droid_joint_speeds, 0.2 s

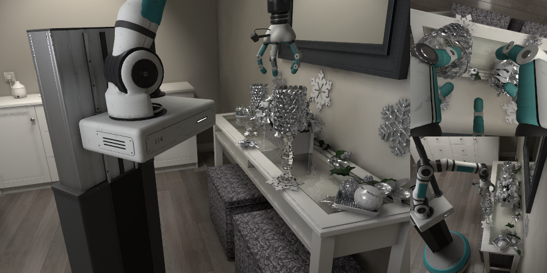R joints -69 17 97 0 62 -23, 251 512 411, 2 7 -100, -4 100 7, 92, tips 0 -54 146, 51 -17 146, 32 43 146, -32 44 146, -50 -17 146. Torso joints 748. Camera 626 -556 558, -52 79 -33, 84 53 -5

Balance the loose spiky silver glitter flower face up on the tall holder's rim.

[-0.35, 0.28, -0.23, 0.00, -0.07, 0.44, 0.46, 0.000, -0.007, 0.000, 0.013, -0.005, 0.004, 0.010, 0.016, 0.004, -0.010, 0.013, 0.004, -0.013, -0.002, 0.004, 0.000]
